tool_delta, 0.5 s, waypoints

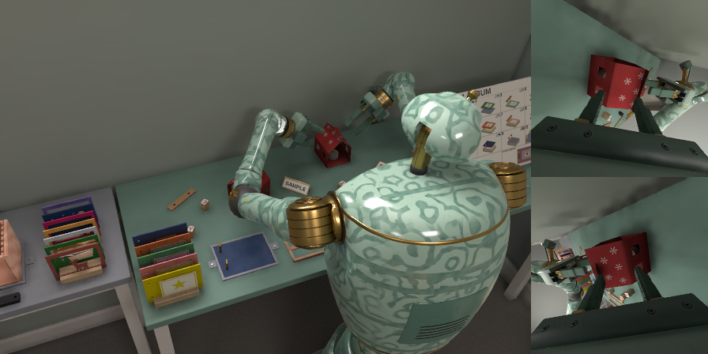R 314 1057 1315, -71 65 -29, 60 76 23, 52. L 184 1060 1261, 77 55 31, 51 -83 21, 52. Base. Camera 1172, 1 70 71, 100 -2 0

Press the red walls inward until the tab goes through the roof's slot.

R493499434484499500500 L493512438527499501500 B500500500
